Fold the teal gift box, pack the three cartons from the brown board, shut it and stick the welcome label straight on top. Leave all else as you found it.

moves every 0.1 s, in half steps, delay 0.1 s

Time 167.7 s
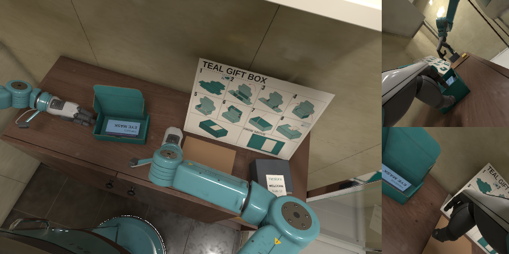C565 R502675310501600507522493597036t515512624i515582625m507544574e560619250 L426687335552585494415552511013t515473625i515434625m507457574e344619299

R563524423493508500500
R555526419493508500500
R550526422493508500500
R540522436496506501500
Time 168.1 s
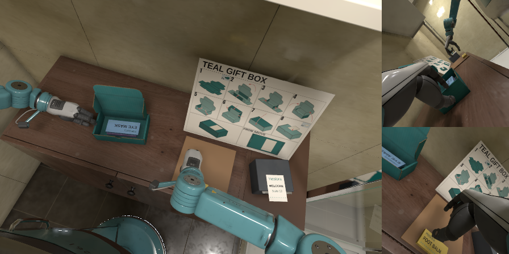C565 R516680292500600502528498596036t515512624i515582625m507544574e570617233 L426687335552585494415552511013t515473625i515434625m507457574e344619299

R530516453496506501500
R514508475
hold
hold
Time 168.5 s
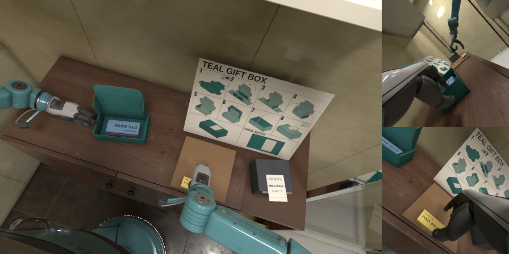C565 R521682284500600500532500595036t515512624i515582625m507544574e573615222 L426687335552585494415552511013t515473625i515434625m507457574e344619299

hold
R501530502t500504500i500496500
R501556502500502500500e491520511
R498562501t500501500i500498500
R500550503t500501500i500498500
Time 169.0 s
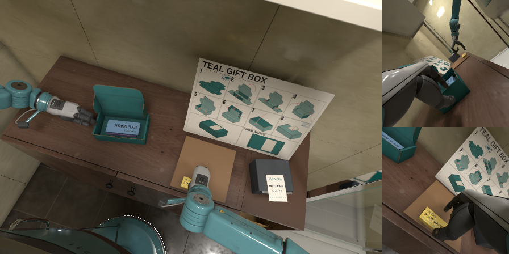C565 R521690284500600500532500595031t515515624i515578625m507544574e572619223 L426687335552585494415552511013t515473625i515434625m507457574e344619299

R500530500t500506499i500494499m500500499
Rt500501500i500498500m499500500
Ri500501500m500500501
Rt500498500m500500501
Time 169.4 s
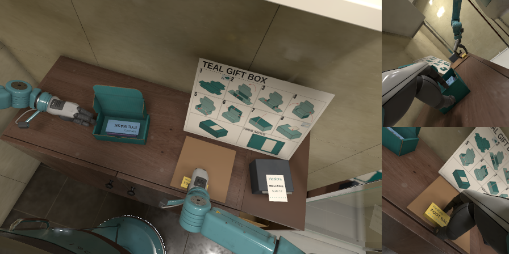C565 R521695284500600500532500595027t515518624i515576625m506544573e571620223 L426687335552586494415552511013t515473625i515434625m507457574e344619299

Rt500502500i500498500 Li502511498
Rt500505500i500495500
hold
Rt500504500i500495500 Li502512497
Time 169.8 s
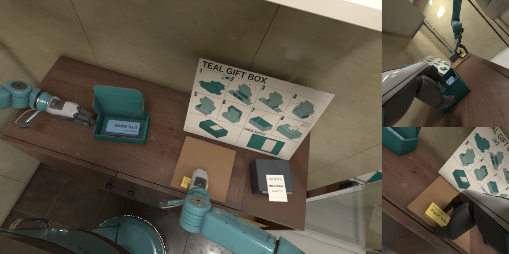C565 R521695284500600500532500595024t515520624i515574625m506544574e571620223 L426687335552585494415552511013t515473625i515433626m507457574e344619299

Rt500504500i500495500
Ri500495500
Rt500504500i500494500
Rt500504500i500493500
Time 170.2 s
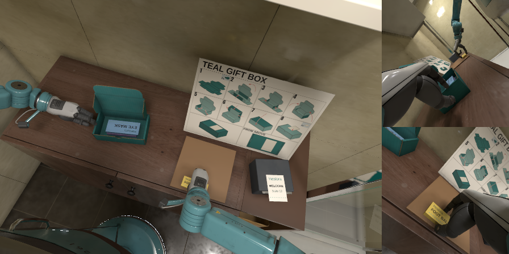C565 R521695284500600500532500595020t515523624i515573626m506544574e571620223 L426687335552585494415552511013t515473625i515434626m507457574e344619299

Rt500499500i500497499
Rt500503499i501493498m500500499
Rt501508498i502490497m500500497
Rt501511498i502489498
Rm500500497
